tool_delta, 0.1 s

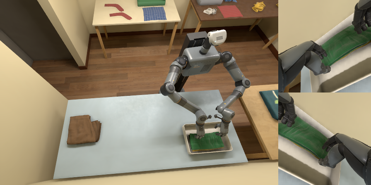R 532 1231 242, 5 100 8, 9 7 -99, 37, tips 17 20 123, 26 74 125, 6 74 125, -15 74 121. L 704 1232 258, -6 100 6, -9 -7 99, 37, tips 17 -20 124, 26 -74 125, 6 -74 125, -15 -74 121. Base. Camera 1329, 0 88 47, 100 0 0

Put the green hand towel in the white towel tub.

R497493482489497500510t500496500i500503500m500503500r500504500 L498506481510498500510t500504500i500496500m500496500r500497500 B500500500
